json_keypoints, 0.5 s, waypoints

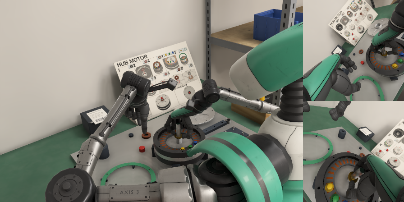R 477 3 98, -6 18 -98, 94 33 0, 16, tips 17 24 107, 17 66 108, 7 44 67, -10 42 60, -21 41 54. L 469 147 215, -1 1 -100, -91 41 1, 36, tips 15 -21 124, 24 -73 125, 6 -72 125, -10 -40 66, -21 -39 60. Base. Camera -269 554 742, 76 -46 -46, -56 -83 -9
{"right": {"points": [484.5, -18.3, 216.0, 460.3, -2.6, 98.1, 494.3, 9.4, 98.2], "thumb": [16.9, 24.0, 106.8], "index": [17.4, 65.6, 107.6], "middle": [6.6, 44.4, 67.5], "ring": [-10.1, 41.5, 59.9], "little": [-21.2, 40.7, 54.1]}, "left": {"points": [470.2, 145.7, 334.8, 443.1, 158.2, 215.2, 494.2, 135.0, 214.4], "thumb": [14.6, -21.4, 124.3], "index": [24.0, -72.7, 124.9], "middle": [6.1, -72.3, 125.0], "ring": [-9.8, -40.4, 66.4], "little": [-21.1, -39.5, 59.9]}, "base": [0.0, 0.0, 0.000]}

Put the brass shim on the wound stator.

{"right": {"points": [484.9, -18.2, 210.6, 462.3, -2.0, 92.8, 493.3, 8.9, 92.9], "thumb": [16.9, 26.0, 105.6], "index": [17.9, 62.2, 106.6], "middle": [6.6, 44.0, 67.2], "ring": [-10.3, 41.9, 59.4], "little": [-20.6, 40.8, 53.9]}, "left": {"points": [470.3, 145.6, 334.8, 443.2, 158.0, 215.2, 494.3, 134.9, 214.4], "thumb": [14.6, -20.8, 124.3], "index": [24.0, -72.6, 124.9], "middle": [6.1, -72.4, 125.8], "ring": [-9.8, -40.5, 65.9], "little": [-20.9, -38.6, 60.4]}, "base": [0.0, 0.1, 0.000]}
